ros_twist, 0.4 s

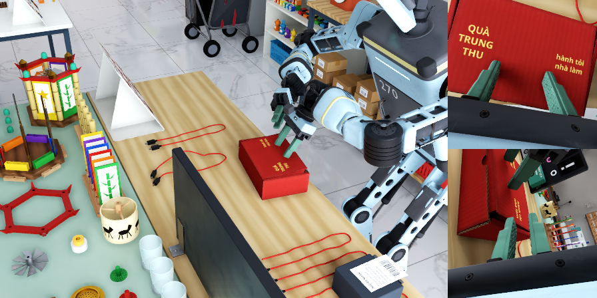R 465 -157 115, 66 72 -22, 33 -2 95, 18. L 501 -30 99, 50 -3 -87, -5 -100 1, 60. Base. Camera 1159 1131 987, -30 -77 -56, -93 36 1

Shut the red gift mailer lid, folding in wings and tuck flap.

right_twist: {linear: {x: 0.000, y: 0.000, z: 0.000}, angular: {x: 0.00, y: 0.00, z: 0.00}}
right_gripper: {position: 0.018}
left_twist: {linear: {x: -0.004, y: 0.001, z: -0.038}, angular: {x: 0.00, y: 0.00, z: 0.00}}
left_gripper: {position: 0.060}
cmd_vel: {linear: {x: 0.000, y: 0.000}, angular: {z: 0.000}}
